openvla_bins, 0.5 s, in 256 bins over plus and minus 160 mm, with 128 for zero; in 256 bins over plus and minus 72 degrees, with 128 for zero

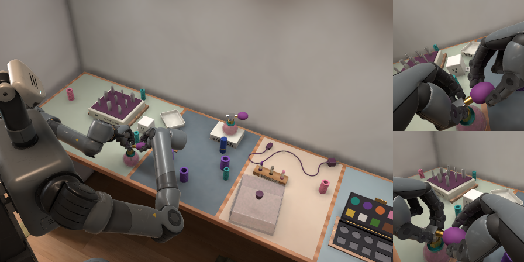R -219 59 1574, -66 56 50, -1 -68 73, 25, tips 17 25 123, 25 67 125, 6 67 125, -14 43 57. L -272 59 1572, 24 70 67, -9 70 -70, 11, tips 17 -35 123, 25 -64 124, 6 -62 125, -14 -43 56. Base. Camera 1230, 3 -73 -68

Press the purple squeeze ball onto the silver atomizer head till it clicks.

130 128 128 128 128 128 31 124 101 138 129 142 133 128 140 133 128 128 128 128 128 128 128 128 128 0 123 157 143 129 114 133 128 113 136 128 128 128 128 128 128
